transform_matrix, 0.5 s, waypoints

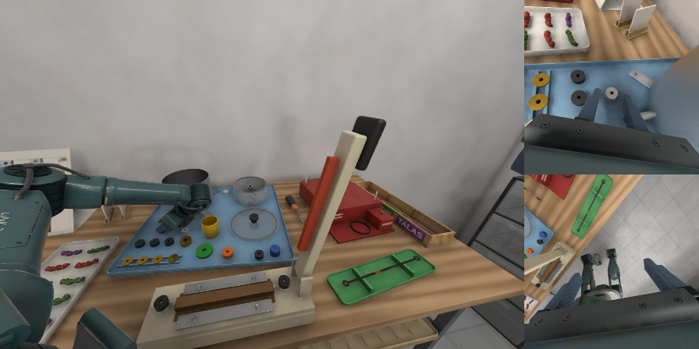R 369 -192 1226, 0 0 -100, 0 -100 0, 110. L 398 535 879, -13 73 -67, 99 17 -1, 40. Base. Head 25 25. Camera 113 39 1288, 82 38 -42, 42 -91 0
right matrix: 1.000 0.001 0.000 0.369 0.001 -1.000 0.000 -0.192 0.000 0.000 -1.000 1.226; gripper: 0.110
left matrix: -0.109 0.985 -0.131 0.398 0.659 0.170 0.733 0.535 0.744 -0.007 -0.668 0.879; gripper: 0.040
base: 0.000 0.000 0.000
head: 0.435 0.438

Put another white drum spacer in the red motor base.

right matrix: 1.000 0.001 0.000 0.369 0.001 -1.000 0.000 -0.193 0.000 0.000 -1.000 1.226
left matrix: -0.109 0.986 -0.129 0.396 0.658 0.169 0.734 0.553 0.745 -0.005 -0.667 0.863; gripper: 0.000
head: 0.433 0.438
